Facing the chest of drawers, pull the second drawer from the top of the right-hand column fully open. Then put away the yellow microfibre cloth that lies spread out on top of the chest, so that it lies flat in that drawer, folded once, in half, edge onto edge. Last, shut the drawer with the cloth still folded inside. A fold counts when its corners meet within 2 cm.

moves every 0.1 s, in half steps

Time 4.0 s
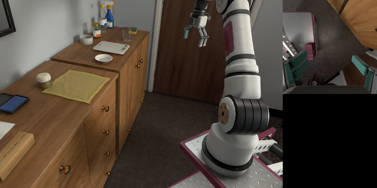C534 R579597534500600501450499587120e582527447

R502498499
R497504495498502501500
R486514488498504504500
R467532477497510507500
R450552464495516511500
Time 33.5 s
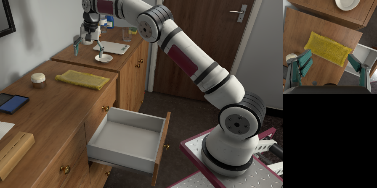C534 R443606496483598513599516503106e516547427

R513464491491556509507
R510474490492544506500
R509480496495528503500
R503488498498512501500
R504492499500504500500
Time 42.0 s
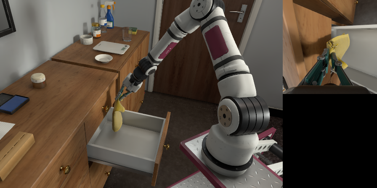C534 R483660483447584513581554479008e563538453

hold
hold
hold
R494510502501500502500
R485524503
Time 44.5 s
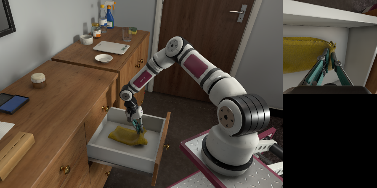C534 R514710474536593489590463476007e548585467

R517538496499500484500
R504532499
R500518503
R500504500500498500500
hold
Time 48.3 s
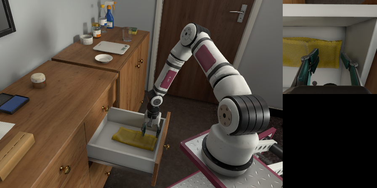C534 R528712471500600500597500474067e562570469

R493418507500500500517
R489410508
R487406509499500498521e544444486
R486406512
R488416511500500500510
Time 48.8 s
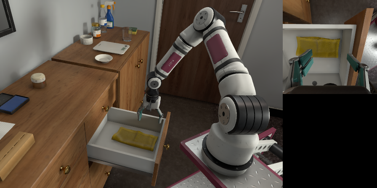C534 R525686474501600500597499474101e572553464

R490436507
R495460503
R497480502
hold
hold
hold
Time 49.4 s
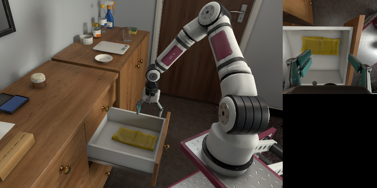C534 R524679474500600500597500474104e575548462

hold
hold
hold
R502498499
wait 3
R516496491500500503489
R533496481500500507460
R559496469504500512500
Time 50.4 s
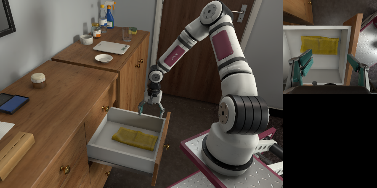C534 R527679473498600500597502474090e577546461

R573496458504500517460
R572494459504500517468
R561494465502500513500e517466476
R555496467502500510500e548488491
R556502465502500510473e603518508
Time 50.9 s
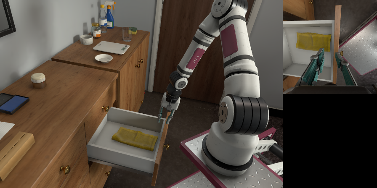C534 R543678463486599504596514475034e586536455

R562510464502500513500e638540513
R562520466503500515477e636552510
R540550477504500512500
R514578488
R492572499
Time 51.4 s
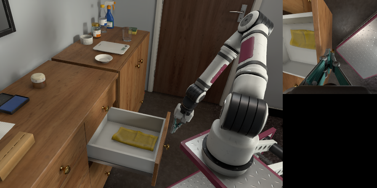C534 R556687455476597506593525475000e617556460

R477548506
R461522510501500502500
R448504512501500504500e477524516
R432498518504500509500e477526516
R411498523505500514500e474536518
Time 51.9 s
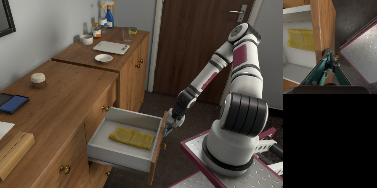C534 R545697458472596507593528475000e612567466

R401498526504500517500e474542518
R401496526504500517500e475544517
R404496526505500518500e473546517
R405496525505500518500e474548516
R404496526504500517500e469546515
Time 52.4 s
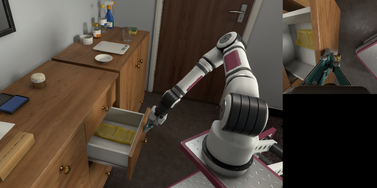C534 R519697465459590511587543477000e604579471

R404496526503500518500e469550512
R404496526504500519500
R405496525505500518500
R405494525504500517500
R405494525504500517500
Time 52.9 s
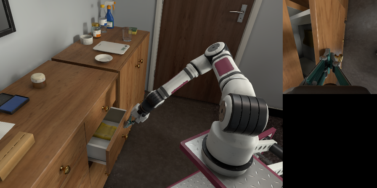C534 R493698472446583514580556478000e593592474

R407496524504500517500e461554503
R410496522504500517500e464556501
R431496517505500514500e470542499
R456494511503500508500e482526498
R481494504501500504500e492514499
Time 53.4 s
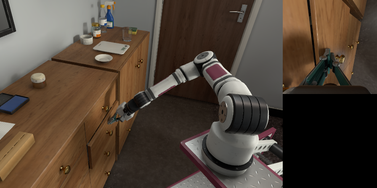C534 R473698477436575517573566480000e584603475

R494496502e497506500
Re500502500
hold
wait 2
R502496499
R499496498
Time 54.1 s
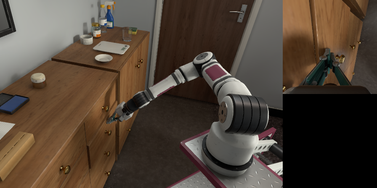C534 R471698477435575517572567480000e583603475

R496496501
R492496503
R490496502
R490496502
R491496504
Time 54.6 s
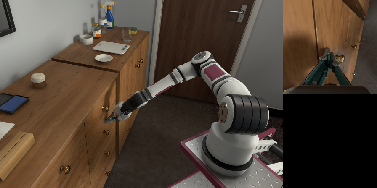C534 R469697478436575517572567480000e581603475

R490496502
R488496501
R502496499
hold
hold
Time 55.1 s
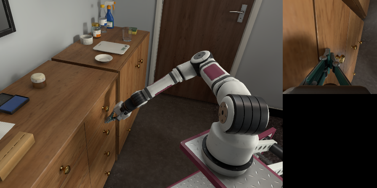C534 R469697478436575517572567480000e580602475

hold
hold
hold
R512494496
R529488492500500500510
R552478488500500500508
